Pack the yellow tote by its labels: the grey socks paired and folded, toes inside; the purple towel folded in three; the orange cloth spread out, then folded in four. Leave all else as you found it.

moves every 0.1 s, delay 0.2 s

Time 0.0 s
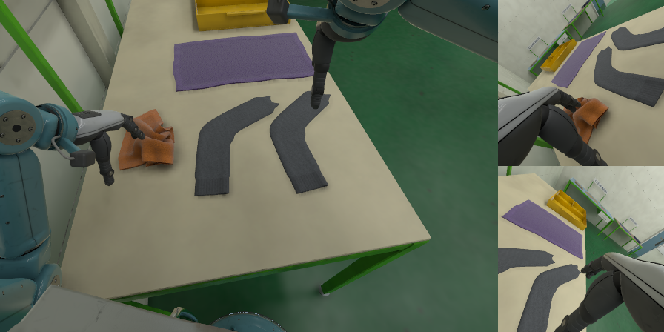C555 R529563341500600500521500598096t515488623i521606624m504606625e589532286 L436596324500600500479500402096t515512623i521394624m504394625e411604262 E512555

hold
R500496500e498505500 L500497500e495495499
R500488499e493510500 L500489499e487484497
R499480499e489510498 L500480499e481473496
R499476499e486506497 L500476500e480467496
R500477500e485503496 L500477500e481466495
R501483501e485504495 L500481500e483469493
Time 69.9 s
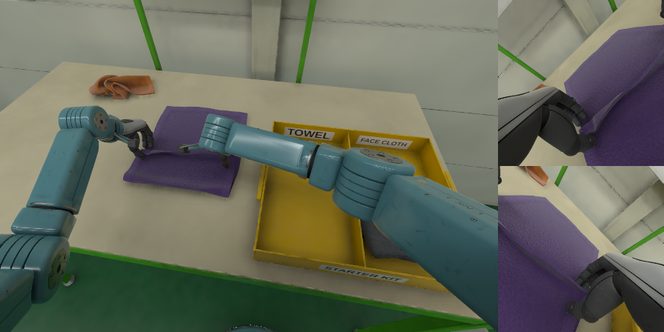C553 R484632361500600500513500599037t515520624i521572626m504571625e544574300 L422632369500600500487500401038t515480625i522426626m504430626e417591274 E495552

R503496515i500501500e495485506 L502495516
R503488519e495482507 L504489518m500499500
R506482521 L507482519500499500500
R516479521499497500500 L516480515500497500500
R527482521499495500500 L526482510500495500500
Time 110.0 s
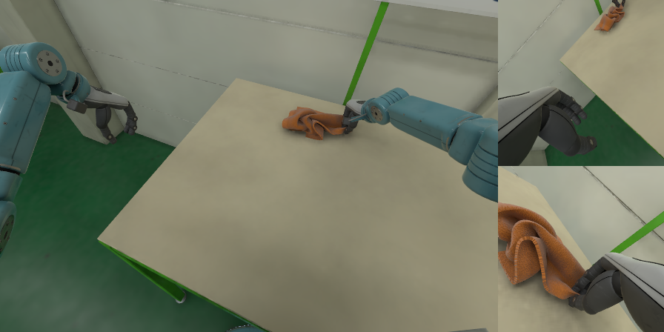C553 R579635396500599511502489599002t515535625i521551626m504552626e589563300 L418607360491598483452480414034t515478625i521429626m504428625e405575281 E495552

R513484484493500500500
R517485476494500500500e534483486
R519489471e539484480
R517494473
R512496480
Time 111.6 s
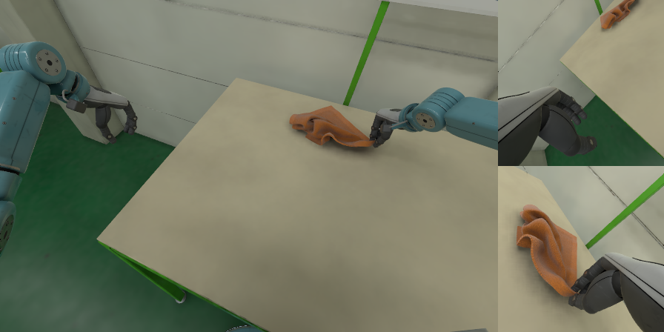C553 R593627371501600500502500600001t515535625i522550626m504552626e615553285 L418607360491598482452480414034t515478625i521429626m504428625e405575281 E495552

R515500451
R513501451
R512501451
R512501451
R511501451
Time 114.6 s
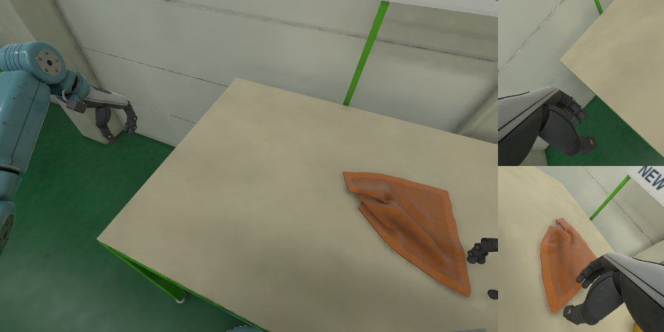C553 R612621279500600500503500600046t515516624i521577625m504577625e628521209 L418607360491598482452480414034t515478625i521429626m504428625e405575281 E495552

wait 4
R501501500
hold
hold
R500500499
hold
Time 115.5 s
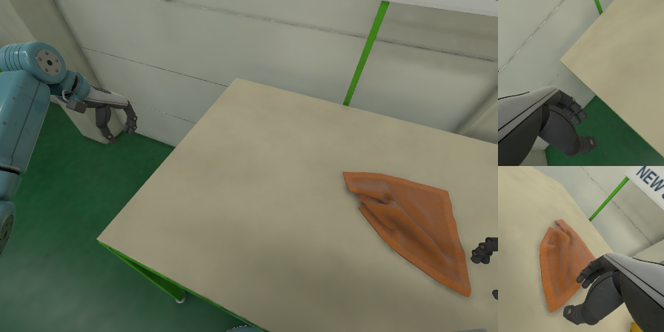C553 R612620279500600500503500600046t515516624i521577625m504577625e627518208 L418607360491598482452480414034t515478625i521429626m504428625e405575281 E495552

hold
R495500505 L501500500500499500500t500505500i500495500m500495500
R489500511500499500500 L503501501501497500500i500494500m500494500
R480500518 L506502502501495500500t500505500
R472499525500499500500 L508503502501494500500
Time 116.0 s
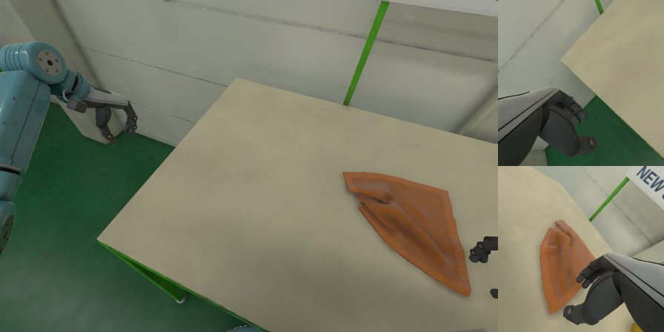C553 R611620280500600500503500600046t515516624i521577625m504577625e628519209 L418607360491598482453480414038t515480625i521427626m504426625e405575281 E495552

R465499531500499500500 L509504502502493500500
R461499535500498500500 L509504502502491500500
R459499536500498500500 L510504502502491499500
R458499536500498500500 L511503502502491499500
R459499536 L511504502502491500500
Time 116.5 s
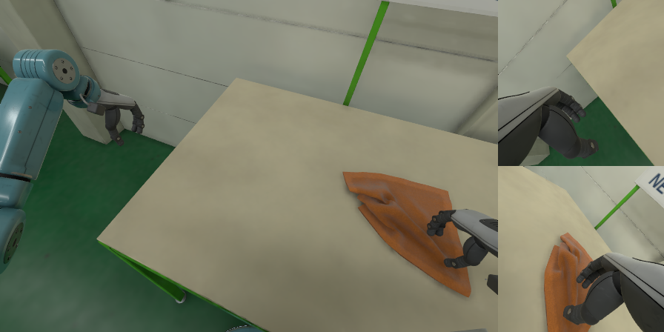C553 R595620294500600499500501600046t515516624i521577625m504577625e633527224 L423609361493599484465483408046t515483624i521423626m504423625e406578280 E495552

R459499536500498500500 L510504503502491500500
R460499536 L510504503502491500500
R459499537500498500500 L511504502502491500500
R459499536 L511504502502491500500
R459499536500499500500e477521551 L510504502502491500500
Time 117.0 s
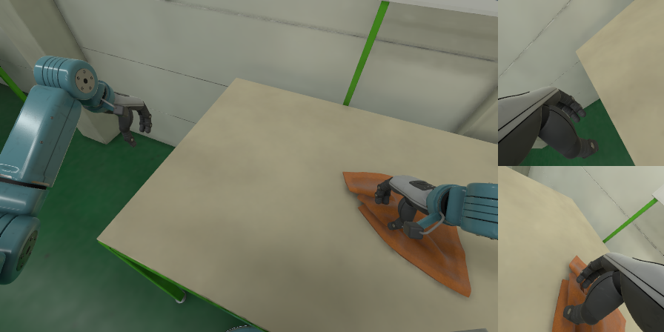C553 R573619313500600499497501600046t515516624i521577625m504577625e633543250 L428611362496599487480486403046t515483624i521423626m504423625e410582279 E495552

R459499536500498500500e473517549 L510504502502491500500
R459498536e470514546 L511504502502491500500
R460499536500498500500 L511504502502491500500
R460499536 L511503502502491500500
R459499536501499500500 L510504502502491500500
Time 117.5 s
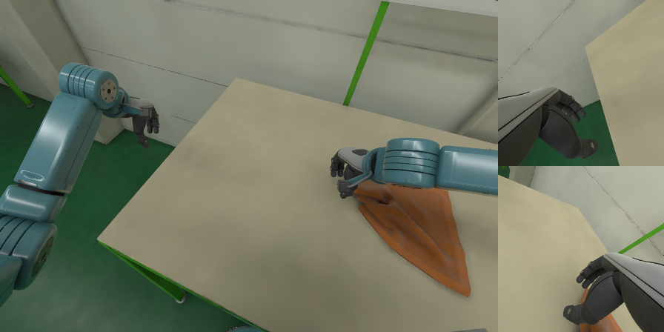C553 R552619332500600498494502600046t515516624i521577625m504577625e621554276 L434613363498599490497490401046t515483624i521423626m504423625e414585278 E495552

R459499536501498500500 L510504502502490500500
R459499536 L511504502502490499500
R460499536500498500500e458501528 L511504502502491499500
R459499536e456499526 L511504503502491500500
R459499536e454499522 L510504503501491500500
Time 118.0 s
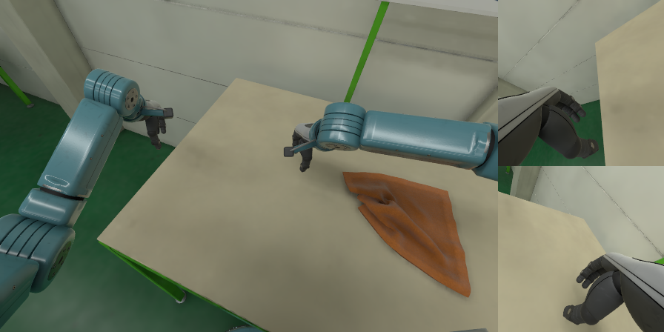C553 R530619351500600498492502600046t515516624i521577625m504577625e601560295 L440615365500600493514494401046t515483624i521423626m504423625e419587279 E495552

R460499536501498500500 L511504502501491500500
R460498536 L510503502502491500500e505499502
R463499532500499501500 L510504501502492500500e502498503
R468499528500499501500 L507503502502493500500e502498503
R477499521501499500500 L506503501501495500500
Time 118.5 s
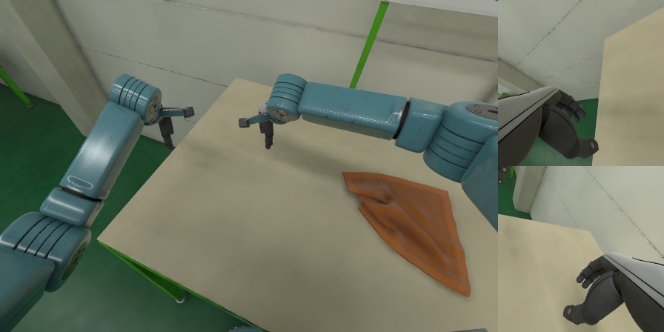C553 R509618370501600497489503599046t515516624i521577625m504577625e575559306 L445617366501600497530496405046t515483624i521423626m504423625e424588279 E495552

R485500514 L505502501500497500500
R493500508 L503501500500498500500
hold
hold
hold
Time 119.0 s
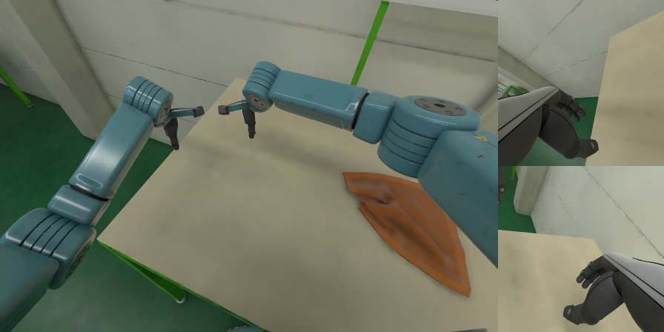C553 R500618378501600497488503599046t515516624i521577625m504577625e559558308 L448618366501600498537498407046t515483624i521423626m504423625e426588280 E495552

hold
B499497496
B496488485
L501499500 B491475471
B486463456
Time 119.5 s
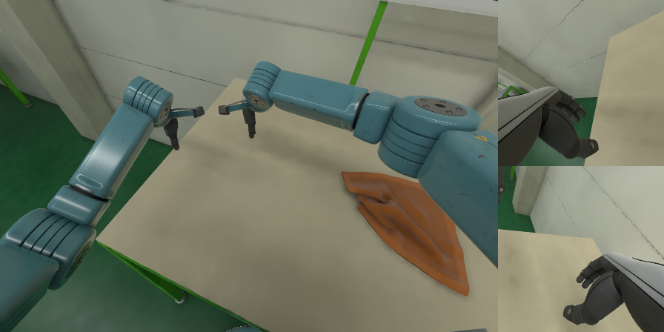C553 R500618378501600498488502599046t515516624i521577625m504577625e558558308 L448618366501600498537498407046t515483624i521423626m504423625e426588280 E495552

B482454444
B479448436
B477444432
B476443430
B477445433
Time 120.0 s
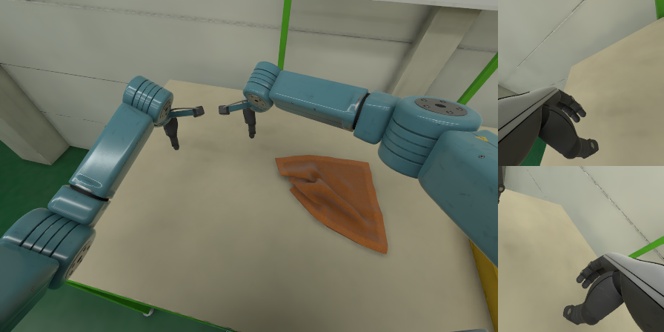C553 R500618378501600498488502599046t515516624i521577625m504577625e553558310 L448618366501600498537497407046t515483624i521423626m504423625e421588279 E495552

B480451439
B484459449
B488469462
B493481477
B497493491
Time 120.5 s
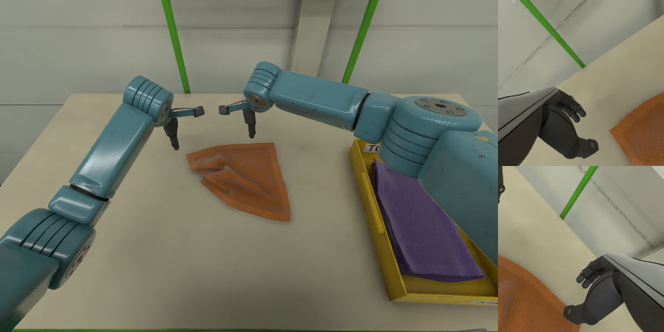C553 R500618378500600498488502599046t515516624i521577625m504577625e555558309 L447618367501600498537498407046t515483624i521423626m504423625e423588280 E495552

hold
hold
hold
hold
hold
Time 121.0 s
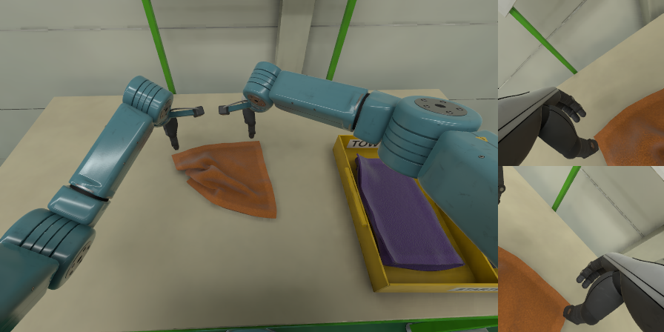C553 R500618378501600498488502599046t515516624i521577625m504577625e559558308 L448618367501600498537498407046t515483624i521423626m504423625e426588280 E495552

hold
R500507500 L500507500
R500515500500501500500 L501515500500501500500
R500523500 L501524500
R499527500500501500500 L500528500500501500500
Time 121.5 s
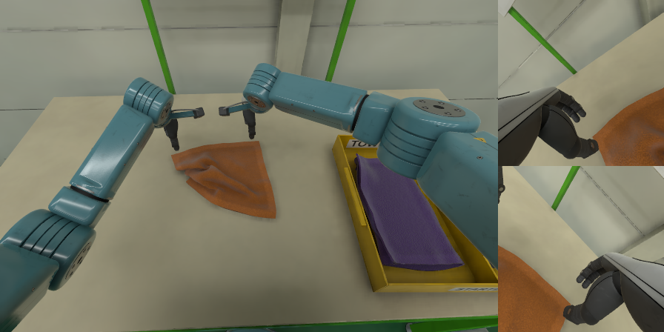C553 R500620378501600498488502599046t515516624i521577625m504577625e558559308 L448619367501600498537498407046t515483624i521423626m504423625e426588280 E495552

R500528500500502500500 L501528500500501500500
R500525500 L501525500
R500519500 L500519500
R501514500 L500513500
R500507500 L500508500
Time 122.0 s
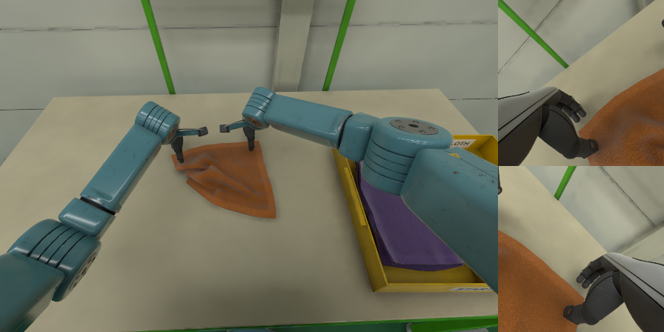C553 R500633378500600497491503600046t515516624i521577625m504577625e554565306 L448633367501600498535497406046t515483624i521423626m504423625e427591278 E495552

R500503500
R500503500
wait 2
Rt500505500i500496500m500495500 Lt500494500i500506500m500505500
R500503500 L499503499499501500500
R500503499499500500500t500505500i500496500m500495500 L500504498t500494500i500506500m500505500
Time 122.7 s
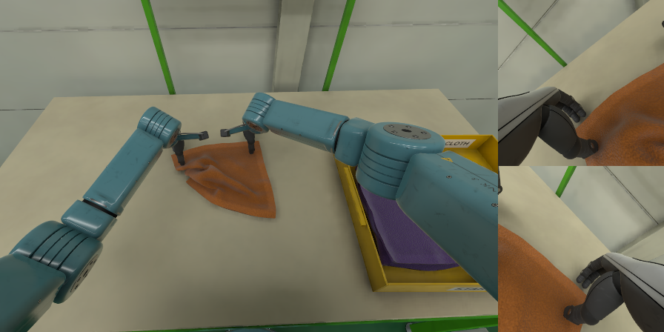C553 R500635378500600498490502600046t515516624i521577625m504577625e552567305 L448635367501600498535498406046t515484624i521423626m504423625e428592277 E495552

R501503499t501505500i500496500m500495500 L499504498499500500500t500495500i500506500m500505500
R501503498t501505500i500496500m500495500 L500504497t500495500i500506500m500505500
R501503498499501500500i500496500m500495500 L500504497i500506500m500505500
R501503497t501505500i500496500m500495500 L500504497499500500500t501495500i500507500m500505500
R501503497t500505500i500496500m500495500 L500504497498500500500t501495500i500507500m500505500
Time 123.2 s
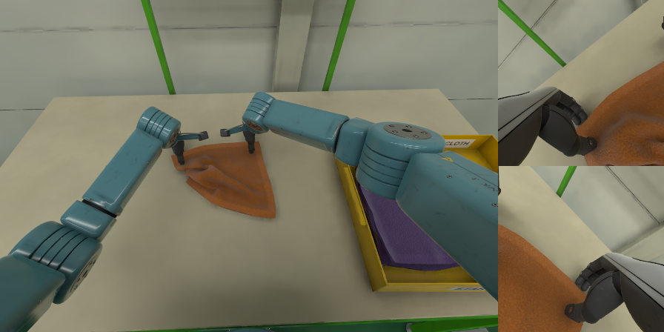C553 R500635378500600497490503599036t515520624i521572625m504570625e552567305 L448635366502600497535497406033t515478625i521431626m504430625e428592277 E495552

R501503497t500505500i500496500m500495500 L500504496t501495500i500507500m500505500
R500503497499500500500t500505500i500496500m500495500 L500504496t500494500i500507500m500506500
R501503497t500505500i500496500m500495500 L500504497499500500500t500494500i500507500m500506500
R501503498499500500500t501505500i500496500m500495500 L500504497498500500500t500495500i500508500m500506500
R501503498498500499500t501505500i500496500m500494500 L500504497t500494499i500508499m500506499
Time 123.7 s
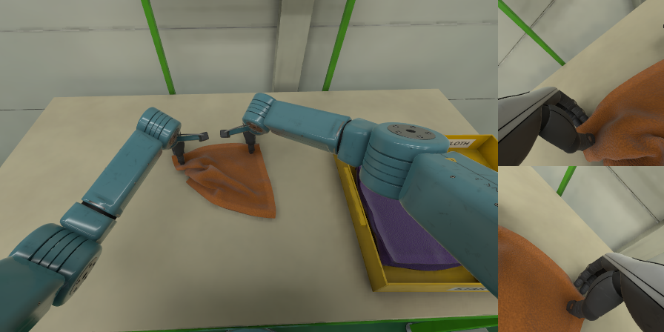C553 R500635376500600495491505599023t514526624i521566625m504563625e554567305 L449635365502600496535496406019t515472625i522440626m504438626e428592277 E495552

R501503497t501505500i500496500m500494500 L500504497498500500500t500493500i500509499m500506500
R501503497498500500500t500505500i500496500m500494500 L501504496497500499500i499508498m500506500
R501504497498500500500t500506500i500495500m500494500 Lt500494500m500505500
R501504497497500500500t500505500i500495500m500494500 L500504497497500499500t500498499i499503499m500506499
Rt500506499i500495500m500494499 L500504497497500499500t500496499i500504499
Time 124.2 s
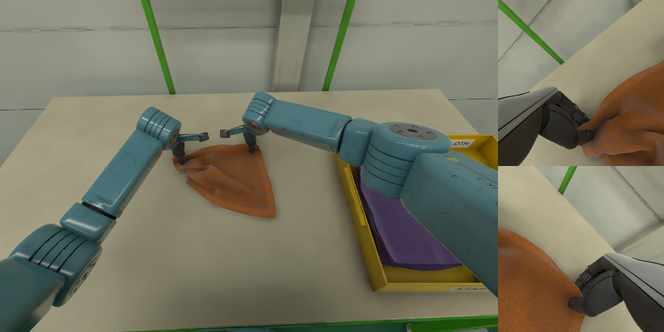C553 R500635375500600493491507599011t515532625i521561625m504555626e554567305 L449635363502600493534493406005t515466625i522448626m504446626e428592276 E495552

R501504498498500499500t500506500i500495500m500495499 L500504497t501489497i499508497m501503498
R501504497498500499500t500503500i500494500 L500504497498500500500t501483495i499511496m501503498
Rt500502500i500494500m501498499 L500504498t502479493i498514494m501505497
Rt500502499i500493499 Lm500505497
R501504498t501507498i500495498m501496498 L500503499
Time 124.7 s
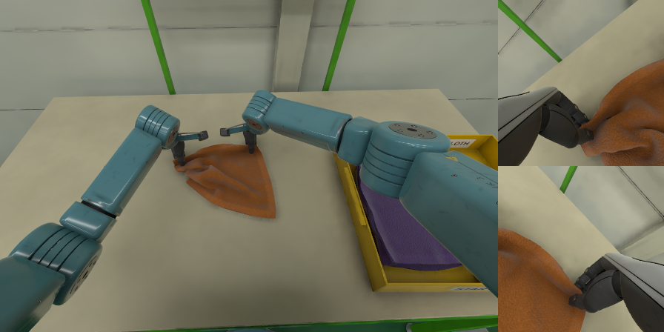C553 R500635374501599490491510599003t515535626i521555626m503551627e554566305 L449635362504599490534489407002t515466625i522448626m504449625e428592277 E495552

R500501498t501513496i499493497m500494497 L500501498500500500500
R500495497502500500500t502519494i499490496m500493497 L500495497502500501500
R501487496505500501500t502523492i499489495m501492496e517493504 L500487496504500502500
R502476496507500501500 L500476496507500502500e488501496
R501468497507500501500m501492496 L501468498508501502500e485497498
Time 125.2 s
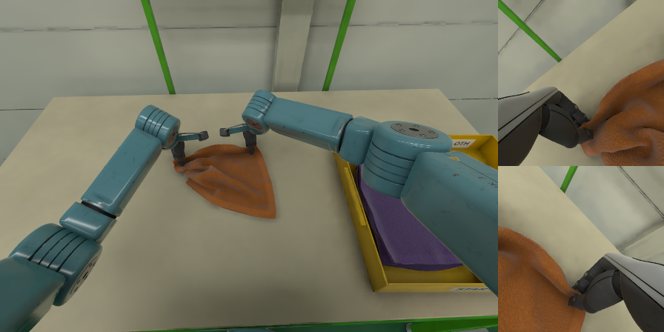C553 R500634373501600490491510599001t515534626i521551626m503550626e555566305 L450634361503599491534490407002t515465625i522448626m504449625e428592276 E495552

R500461502507500500500 L500461504507504502500
R501456508506501500500 L500456511505506502500
R501452512505501500500 L499452515504506502500
R501451514504500501500 L499451517504507501500
R501452515504500501500 L499451521505507501500
